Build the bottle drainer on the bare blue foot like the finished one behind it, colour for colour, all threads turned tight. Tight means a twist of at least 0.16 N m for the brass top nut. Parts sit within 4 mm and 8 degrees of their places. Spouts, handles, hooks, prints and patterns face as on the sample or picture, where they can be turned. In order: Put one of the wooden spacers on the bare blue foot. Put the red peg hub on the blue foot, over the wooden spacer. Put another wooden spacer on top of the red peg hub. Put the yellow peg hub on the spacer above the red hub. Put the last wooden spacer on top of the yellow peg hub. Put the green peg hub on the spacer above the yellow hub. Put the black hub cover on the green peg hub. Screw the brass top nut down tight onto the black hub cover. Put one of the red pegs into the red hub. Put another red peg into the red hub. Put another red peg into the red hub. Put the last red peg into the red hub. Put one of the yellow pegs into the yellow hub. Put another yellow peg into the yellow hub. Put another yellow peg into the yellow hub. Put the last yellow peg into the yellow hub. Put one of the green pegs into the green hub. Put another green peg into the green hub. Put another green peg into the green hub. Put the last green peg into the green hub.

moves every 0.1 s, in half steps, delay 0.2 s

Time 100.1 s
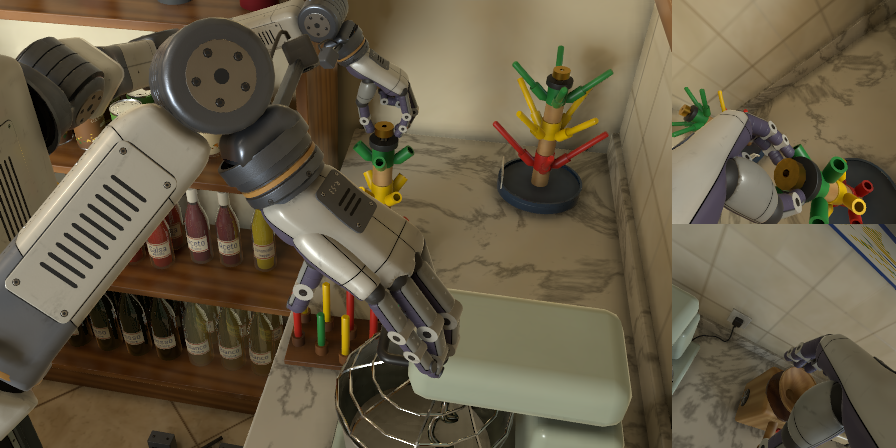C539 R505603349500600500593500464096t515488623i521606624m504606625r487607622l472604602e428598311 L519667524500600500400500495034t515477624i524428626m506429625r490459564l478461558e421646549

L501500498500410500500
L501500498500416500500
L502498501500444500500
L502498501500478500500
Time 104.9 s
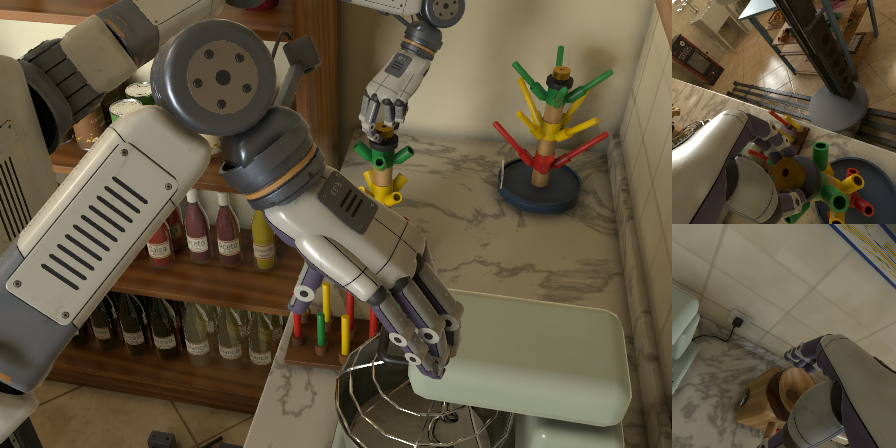C539 R506603349500600500593500464096t515488623i521606624m504606625r487607622l472604602e428598311 L519668524500600501558499581034t515478625i524429626m506429625r490457557l478458552e458600535

L500500500498414499500r500500504l500500503
L502502497498420499500r500500504l500500503
L502502494498420499500l500500503e429664529
L502500497500412500500
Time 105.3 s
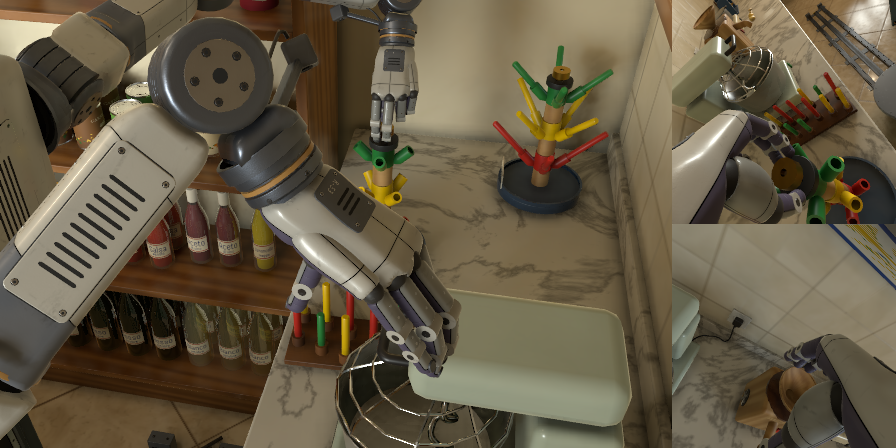C539 R505603349500600500593500464096t515488623i521606624m504606625r487607622l472604602e428598311 L519668524500600501497499600035t515478625i524428626m506429625r490458561l478460555e440617548

L499500504502402501500r500500502l500500502
L500496503500400500500
L499498502500400500500l501500501
L500500500500404500500r500501501
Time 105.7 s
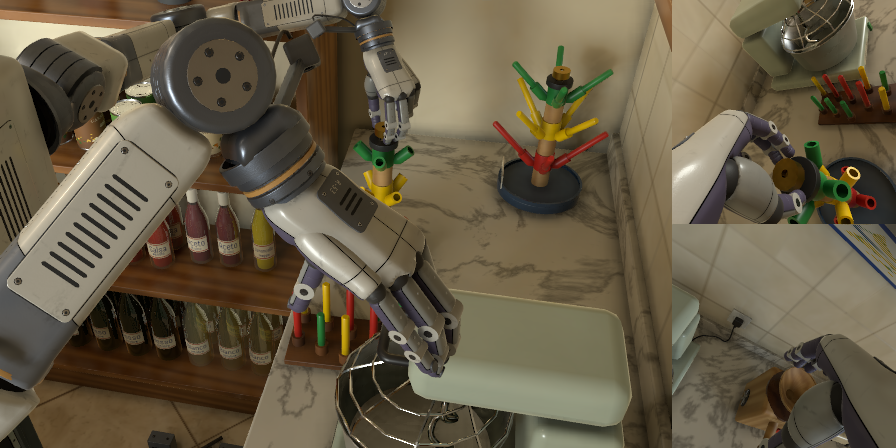C539 R505603349500600500593500464096t515488623i521606624m504606625r487607622l472604602e428598312 L519668524500600500439499579035t515478625i524428626m506429625r490459564l478460558e427642549

L500500500500408500500l501501501
L503500500500408500500r500501501
L503500500500410500500
L500502500500412500500
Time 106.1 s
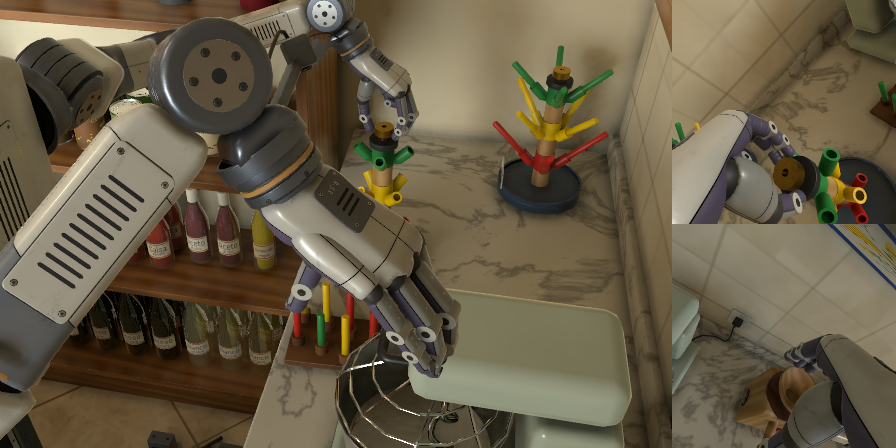C539 R505603349500600500593500464096t515488623i521606624m504606625r487607622l472604602e428598312 L519667524500600500403500523035t515478625i524428626m506429625r490459566l479460559e421647548

L500500500500408500500e522468507
L500500500500408500500
L501500498500408500500
L501502498499408502500
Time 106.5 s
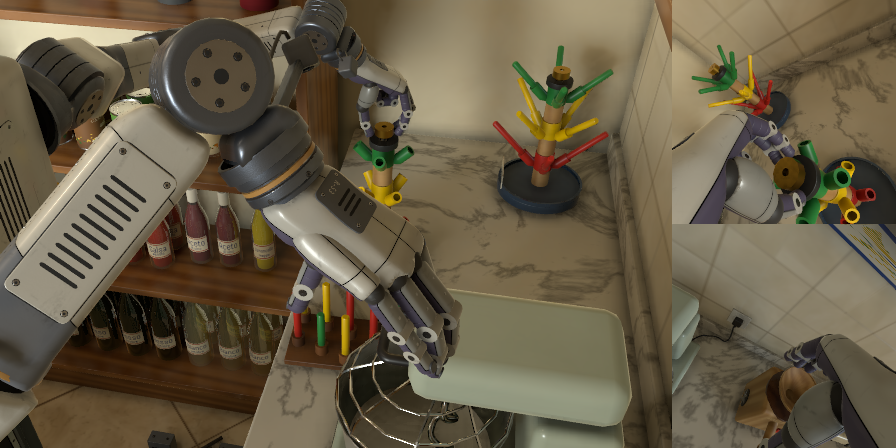C539 R505603349500600500593500464096t515488623i521606624m504606625r487607622l472604602e428598312 L519667524500600500408500461035t515478625i524428626m506429625r490460566l479461559e425642549

L503500500499410502500
L502498501500412500500
L500498503500406500500e578332465
L499498502500398500500
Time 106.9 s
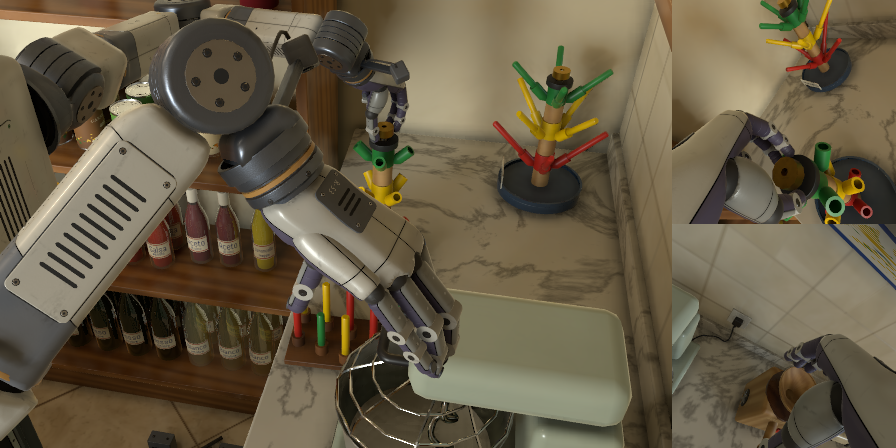C539 R505603349500600500593500464096t515488623i521606624m504606625r487607622l472604602e428598311 L519668524499600500449499414035t515478625i524428626m506429625r490460566l479461559e439620548

L500500497500392500500
L502498497500390500500
L504500498500412500500e558456441
L503500500500454500500
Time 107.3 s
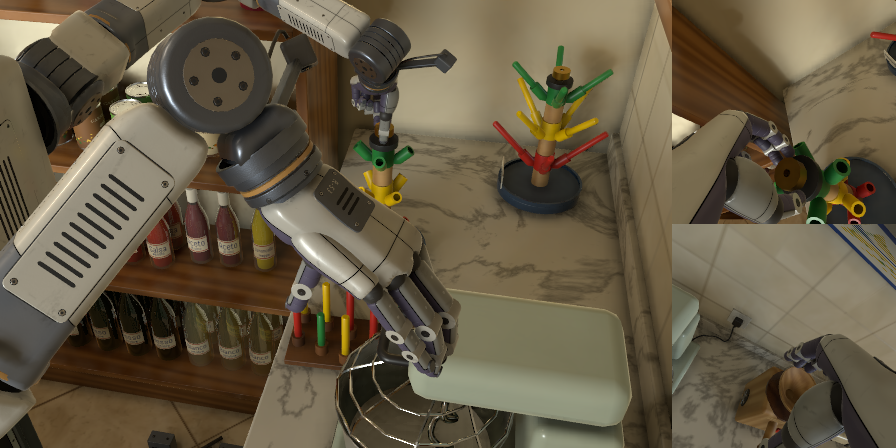C539 R505603349500600500593500464096t515488623i521606624m504606625r487607622l472604602e428598311 L519668524500600500519500402035t515478625i524428626m506429625r490460566l479461559e455596536

hold
hold
hold
L500500500500500500500
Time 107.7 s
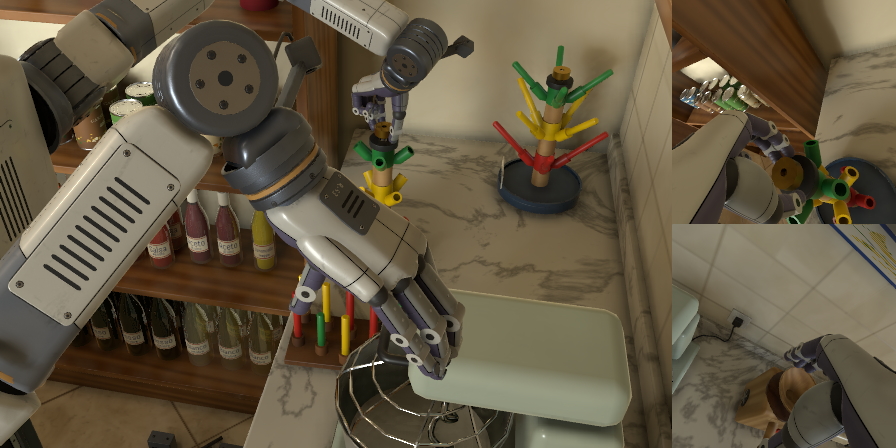C539 R505603349500600500593500464096t515488623i521606624m504606625r487607622l472604602e428598311 L519668524500600500547500412035t515478625i524428626m506429625r490460566l479461559e459593532

Lt500494500i500506500m500505500
hold
L500500500500502500500t500497499i500503499m500501499
L498500499500508500500t501491498i499503499m500503499r500500498l500500498
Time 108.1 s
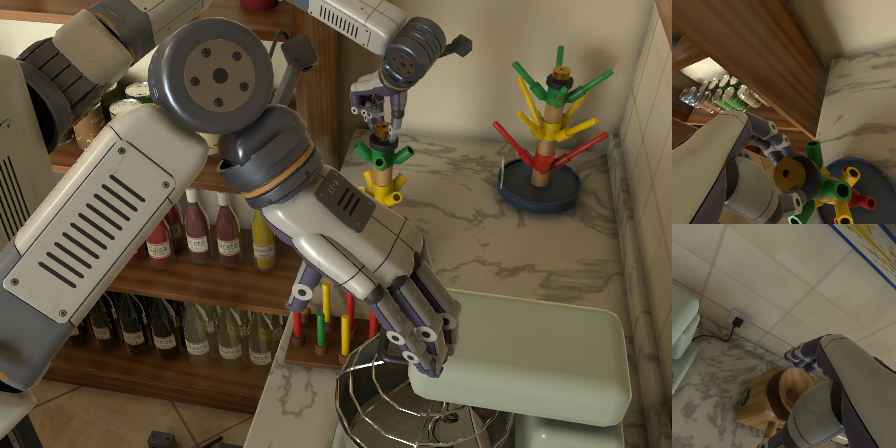C539 R505603349500600500593500464096t515488623i521606624m504606625r487607622l472604602e428598311 L519668524500600500547500412030t515476625i524431626m506431625r490460566l479461559e459593532

L500500500500520500500t501487496i499505498m500505498r500500497
L499500502500554500500t501483496i499507498m500507498l501500497
L499500502500586500500t501482495i499509498m500507498r500500497
L498498503498602499500t501481494m499508497r500500497l501499498
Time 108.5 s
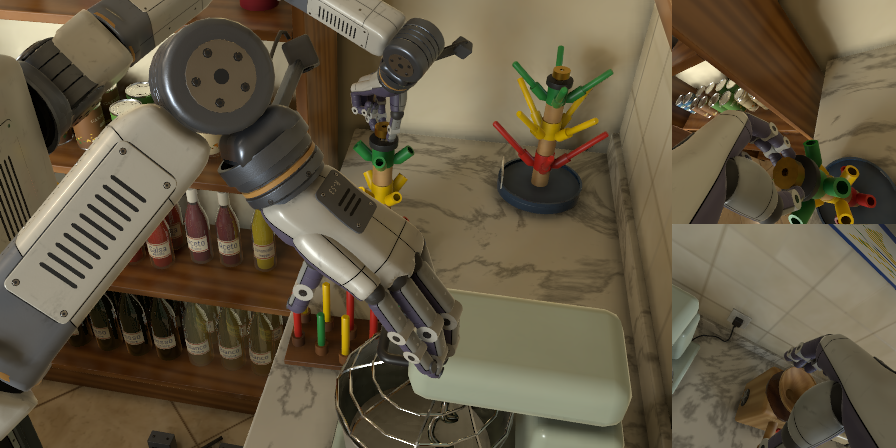C539 R505603349500600500593500464096t515488623i521606624m504606625r487607622l472604602e428598311 L519668524500600500538500408026t516474624i524432625m506433625r490460564l479461558e457594534

L499498504500598500500l500500498
L500500503500584500500i499510497m500508497r500500497l500500498
L501500498500572500500t500482495i499509498m500507498l500500498e439678532
L502500497500566500500
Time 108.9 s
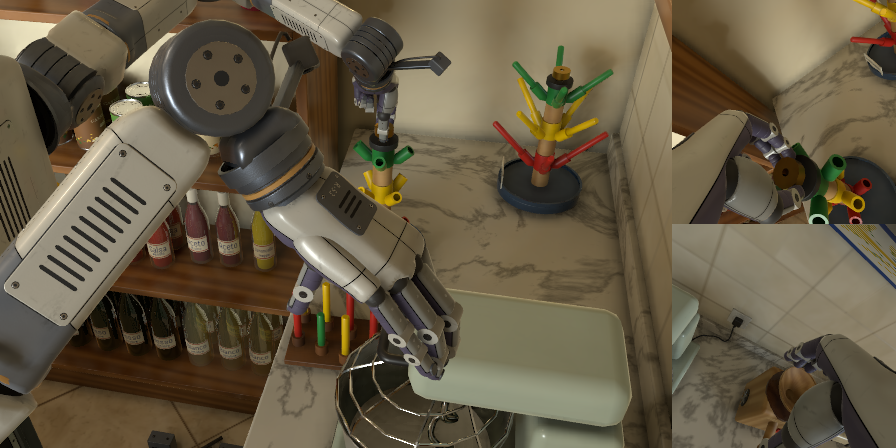C539 R505603349500600500593500464096t515488623i521606624m504606625r487607622l472604602e428598311 L519668524500600500471500404025t516474624i524433625m506434624r491460561l479460555e441612547

L500500500500568500500t500483496i499508498m500506498r499499498l500499498
L500500500501570498500t500484496
L500500500501574498500t500486496i499507498m500505498r500499498
L500500500500576500500t501487497i499506499r500499498l500499499
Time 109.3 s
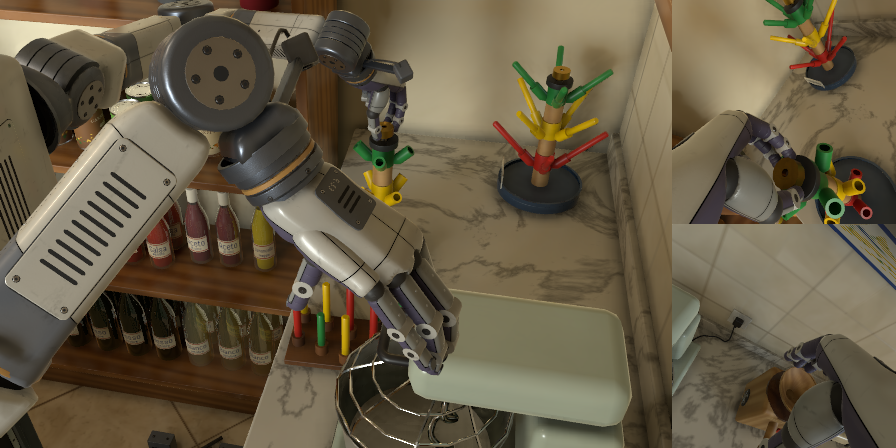C539 R505603349500600500593500464096t515488623i521606624m504606625r487607622l472604602e428598312 L519668524499600500430499429025t515474624i524433625m506434625r490460558l479460553e431641548

L502500501500576500500t501488498m500504499e462536497
L502500501500576500500i499505499r500499499l500499499
L500500500500576500500t500488497r500498499
L500500500500576500500t500490497m501503499
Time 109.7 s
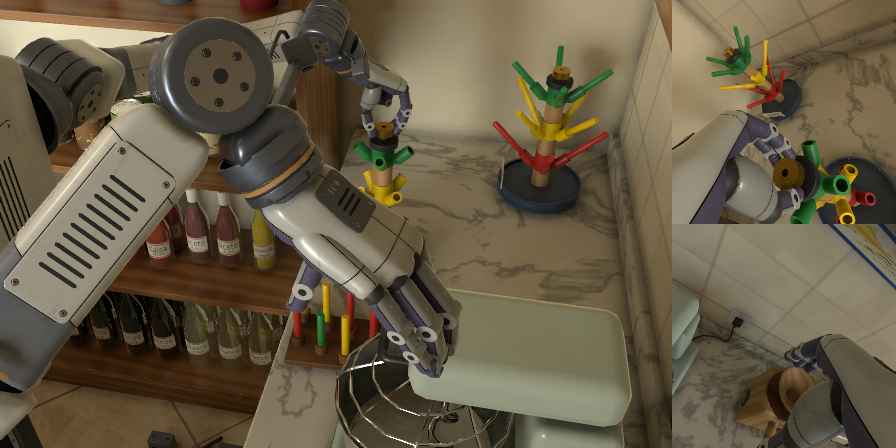C539 R505603349500600500593500464096t515488623i521606624m504606625r487607622l472604602e428598311 L519668524500600500404500474026t515474625i524433626m506434625r490459556l478459551e423649547

L500500500500574500500t500492498i500503499m501502499
L500500500500574500500t499494498r499500501
L500500500500576500500t499492498i499504499l500500501
L501500498500578500500t500490498i499505499m500504499
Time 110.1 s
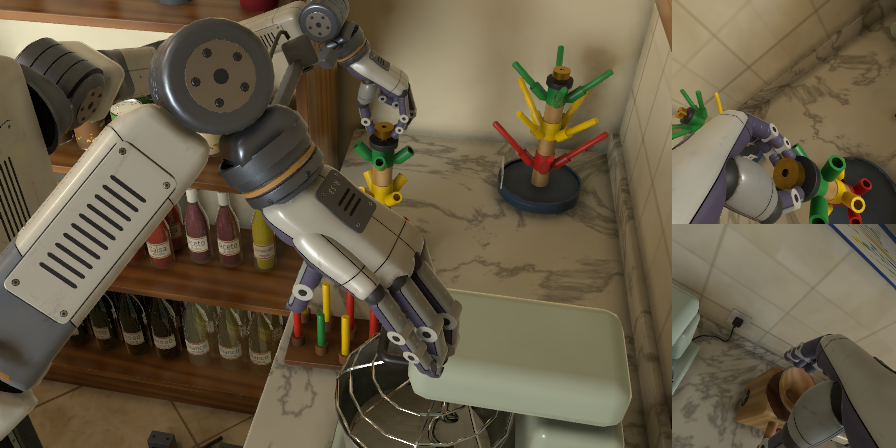C539 R505603349500600500593500464096t515488623i521606624m504606625r487607622l472604602e428598312 L519668524499600500404499526027t515474624i524433625m506433625r490457556l478458551e423650547

L501500498500580500500t500487497i499507498m500505498
L501500498500582500500t501485496m500506498r500500499e538450506
L500500497500584500500i499507498l501500499
L500500497500582500500
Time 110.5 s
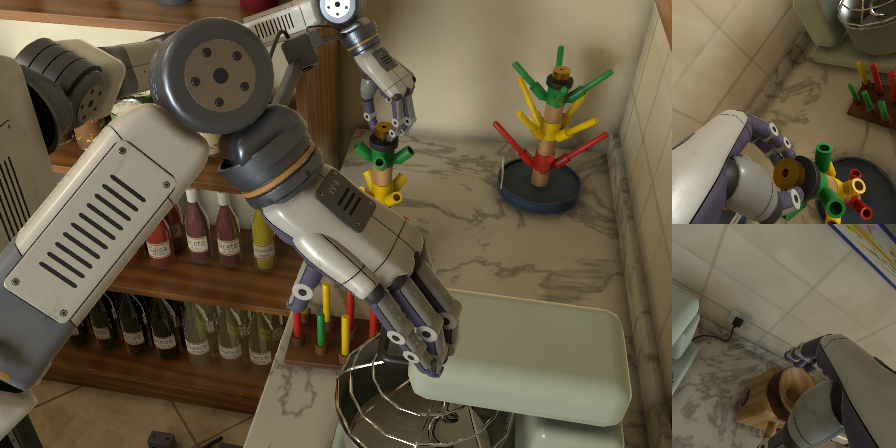C539 R505603349500600500593500464096t515488623i521606624m504606625r487607622l472604602e428598312 L519668524499600500431499573026t515474624i524433625m506433625r489457557l478458552e429643548

L500500497498578499500e548392503
L498500499498560499500
L497500500500544500500e536366492
L497498500500542500500
